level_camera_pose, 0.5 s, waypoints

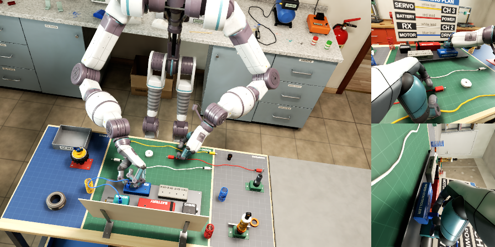R -122 1233 725, -23 56 -79, 93 -12 -36, 0, tips 19 44 132, 28 71 136, 9 56 79. L 89 1262 944, -57 82 6, 11 1 99, 12, tips 24 -35 133, 26 -81 135, 9 -54 93. Base. Camera 1293, 7 74 66, 100 -10 0
R469808431477556421593488464000t500500500i500500500m500500500 L522816486443582506511501599012t500500500i500500500m500500500 B500500500

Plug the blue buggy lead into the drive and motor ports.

R469808431477557421593489464000t501504499i500495498 L522815485443582506511501599012t500501500m500500499
